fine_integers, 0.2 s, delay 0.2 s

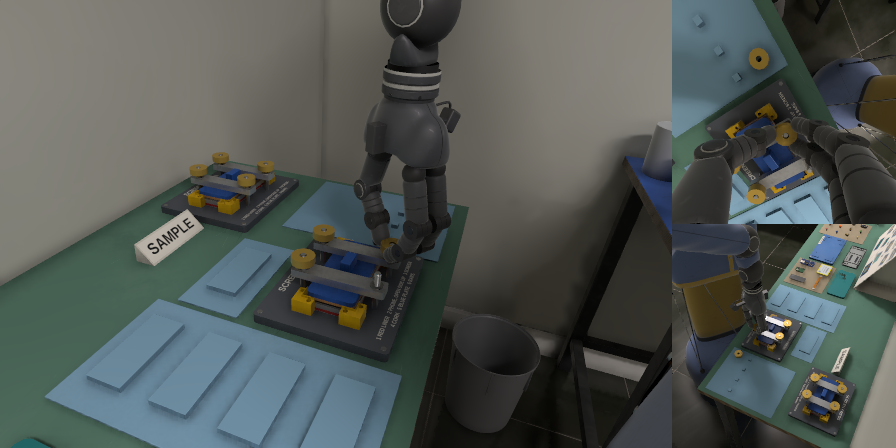R 481 42 872, -1 0 -100, -100 -9 1, 16, tips 0 -21 177, 15 18 178, -15 19 178. Camera 114 341 1157, 75 -44 -50, -49 -87 4
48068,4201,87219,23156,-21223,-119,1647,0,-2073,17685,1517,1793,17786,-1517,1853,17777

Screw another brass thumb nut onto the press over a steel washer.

48010,4082,87041,13031,-28566,-83,144,0,-792,17185,1517,878,17467,-1517,1050,17464
